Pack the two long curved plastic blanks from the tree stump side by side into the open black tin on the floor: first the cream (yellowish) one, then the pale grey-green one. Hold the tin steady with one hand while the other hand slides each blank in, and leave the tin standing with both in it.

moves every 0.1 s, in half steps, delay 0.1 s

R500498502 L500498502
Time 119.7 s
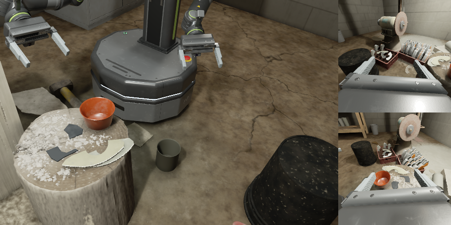C542 R429619424567541438436491424110e419609525 L542630450515525404401510487110e556598570

L500502502
R500496500e498508498 L500510502e500510498
Re498518496 L500518500e500522498
Re498524494 L500524500e500530500
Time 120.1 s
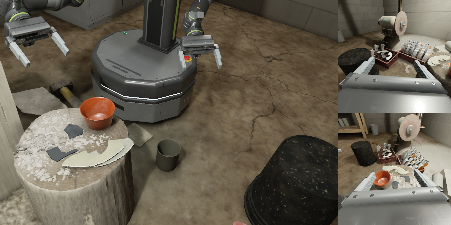C542 R429619424567541438436491424110e419610525 L542632450515525405401510487110e556599570

Re496528494 L500528502e500532500
Re496530492 L500532502e500534500
R500498502e496530492 L500534502e500536500
Re496526492 L500530500e500532498
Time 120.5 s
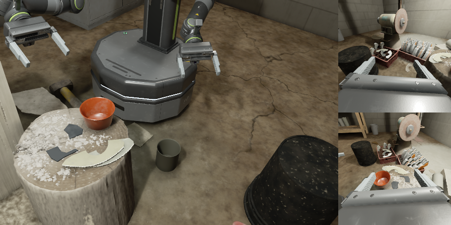C542 R429619424567541438436491424110e418616523 L542639450515525404401510487110e556606570

Re496522494 L500524500e500526498
R500500502e496516496 L500518502e500520500
L500510502
hold
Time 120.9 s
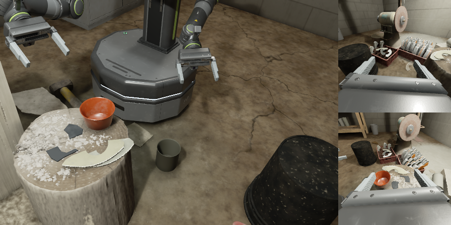C542 R429619425567541439436491424110e417621522 L542644450515525404401510487110e556612570

R500498500
hold
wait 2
L498502500500502500500
L488512494500508498500
